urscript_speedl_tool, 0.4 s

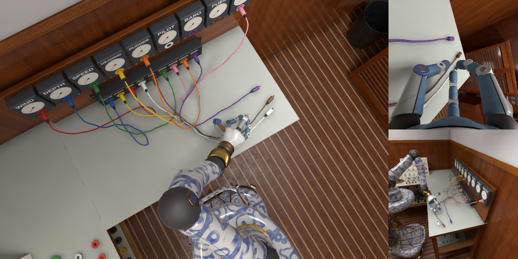R 187 1097 238, 51 42 75, 84 -45 -31, 16, tips 0 -16 147, 13 8 146, -14 8 146. Base. Camera 2018, 0 98 18, 100 0 0

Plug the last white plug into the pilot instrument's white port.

speedl(in_tool([-0.078, 0.084, 0.086, -0.11, -0.46, 0.16]), a=5)
rq_move(226)
set_thumb([0.000, 0.000, 0.000])
set_index([0.000, 0.000, 0.000])
set_middle([0.000, 0.000, 0.000])
set_base([0.000, 0.000, 0.000])
